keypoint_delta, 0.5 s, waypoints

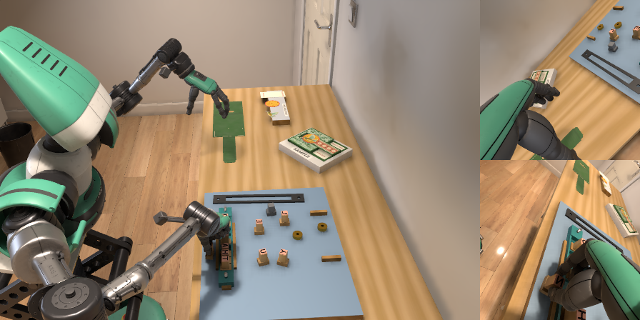R -108 842 835, 0 100 1, 11 -1 99, 6, tips 15 31 125, 15 61 127, 6 43 74, -10 40 66, -21 39 60. L -127 668 1246, 1 100 0, -98 0 21, 96, tips 15 12 123, 21 -106 124, 4 -106 125, -13 -107 122, -28 -104 102. Base. Camera 899, -2 56 83, 100 3 0

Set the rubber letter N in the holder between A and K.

R502477501500499505502500493t501511496i502490496m500500495r500500495l501500497 L500500500 B500500500
